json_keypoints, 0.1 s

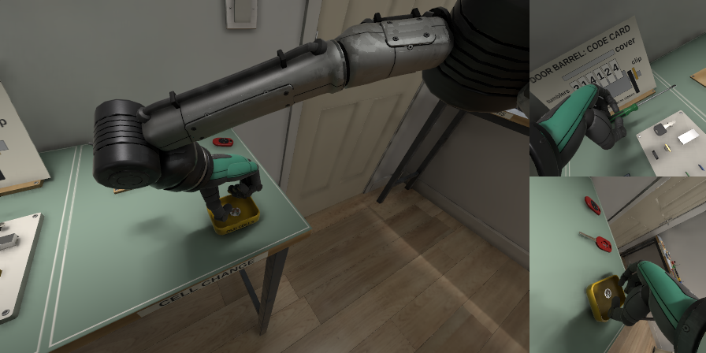R 454 -48 888, -12 -25 -96, 77 -63 7, 12, tips 17 27 106, 17 66 108, 6 43 73, -10 41 65, -22 39 59. L 501 441 971, 4 -29 -96, -98 -17 1, 2, tips 18 -33 107, 19 -57 108, 7 -44 68, -10 -41 61, -20 -38 55. Base. Head -14 27. Camera 202 -22 1187, 71 -21 -67, -23 -97 6
{"right": {"points": [468.3, -17.9, 1003.6, 441.7, -37.7, 887.1, 466.8, -58.3, 889.4], "thumb": [17.0, 27.4, 106.2], "index": [17.3, 66.3, 108.0], "middle": [6.4, 43.5, 73.4], "ring": [-9.8, 41.0, 65.0], "little": [-21.8, 39.5, 58.9]}, "left": {"points": [496.1, 475.3, 1085.6, 490.3, 439.1, 970.8, 512.2, 443.0, 970.6], "thumb": [18.2, -33.4, 106.5], "index": [18.9, -57.3, 108.3], "middle": [6.6, -43.8, 68.4], "ring": [-10.0, -41.2, 60.6], "little": [-20.3, -37.8, 54.9]}, "base": [0.0, 0.0, 0.000], "head": [-0.240, 0.479]}

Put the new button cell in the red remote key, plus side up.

{"right": {"points": [473.0, -10.0, 1010.1, 447.7, -27.8, 893.0, 473.6, -47.6, 895.0], "thumb": [16.9, 27.2, 106.2], "middle": [6.4, 43.6, 74.1], "ring": [-9.8, 40.8, 65.7], "little": [-20.8, 39.5, 59.7]}, "left": {"points": [496.1, 475.4, 1085.6, 491.4, 439.4, 970.8, 511.1, 442.9, 970.6], "thumb": [18.8, -42.0, 101.7], "index": [20.3, -48.4, 103.1], "middle": [6.6, -43.7, 69.2], "ring": [-9.6, -41.6, 60.6], "little": [-19.7, -37.7, 54.8]}, "base": [0.0, 0.1, 0.000]}
